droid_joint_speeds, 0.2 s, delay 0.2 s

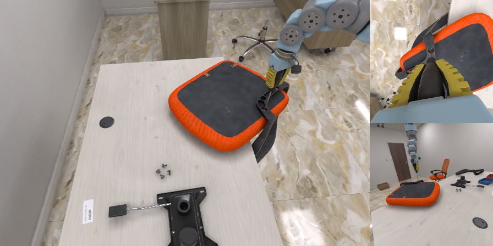R joints 2 22 2 9 2 -33 35, 793 -64 245, 0 1 -100, 65 76 0, 17. Torso joints 428. Base. Camera 839 695 854, 26 -57 -78, -92 -39 -2

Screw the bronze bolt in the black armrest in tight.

[-0.02, 0.00, 0.01, 0.01, -0.01, -0.01, 0.09, 0.95, 0.000, 0.000, 0.000, 0.00]
